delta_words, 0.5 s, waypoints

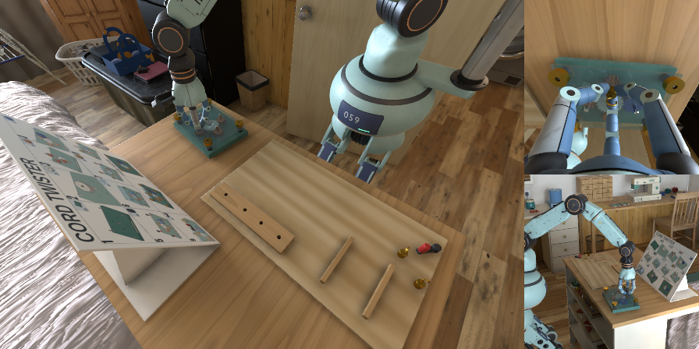R -200 452 558, -1 100 -1, -31 0 95, 7, tips 0 -12 145, 8 8 145, -10 7 145. Base. Camera 1306, -1 78 63, 100 2 0

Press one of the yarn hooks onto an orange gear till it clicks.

R left 1 down 12 near 2 tipaway 0 close 7t500499500i498501499m500501501 B500500500
